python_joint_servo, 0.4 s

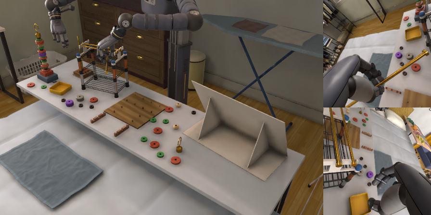R joints 81 19 -85 52 112 -64 -55, 660 -60 275, 0 0 -100, 17 98 0, 27, tips 15 26 124, 24 68 125, 6 68 125, -10 40 66, -21 39 60. L joints 70 66 -70 99 80 -55 2, 572 310 303, 1 1 -100, -87 50 0, 4, tips 15 -38 124, 24 -57 125, 6 -56 125, -10 -42 57, -22 -41 53. Torso joints 815. Base. Camera 1143 1618 982, -47 -68 -57, -83 56 0
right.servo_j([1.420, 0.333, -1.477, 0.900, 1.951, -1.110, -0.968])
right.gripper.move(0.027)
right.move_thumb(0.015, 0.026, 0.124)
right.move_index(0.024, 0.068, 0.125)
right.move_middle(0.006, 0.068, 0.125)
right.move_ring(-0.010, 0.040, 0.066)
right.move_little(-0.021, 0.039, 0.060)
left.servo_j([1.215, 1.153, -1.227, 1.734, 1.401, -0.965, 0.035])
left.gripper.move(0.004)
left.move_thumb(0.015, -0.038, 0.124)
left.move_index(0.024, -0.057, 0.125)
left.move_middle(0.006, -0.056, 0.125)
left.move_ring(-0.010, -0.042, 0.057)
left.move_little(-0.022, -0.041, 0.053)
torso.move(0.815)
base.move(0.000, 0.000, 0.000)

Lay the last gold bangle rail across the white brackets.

right.servo_j([1.423, 0.335, -1.476, 0.902, 1.951, -1.113, -0.965])
right.move_index(0.024, 0.069, 0.125)
right.move_little(-0.022, 0.039, 0.059)
left.servo_j([1.281, 1.065, -1.173, 1.712, 1.702, -1.131, -0.418])
left.gripper.move(0.000)
left.move_thumb(0.015, -0.043, 0.123)
left.move_index(0.023, -0.055, 0.124)
left.move_middle(0.006, -0.053, 0.123)
left.move_ring(-0.010, -0.043, 0.057)
left.move_little(-0.021, -0.041, 0.053)
torso.move(0.813)
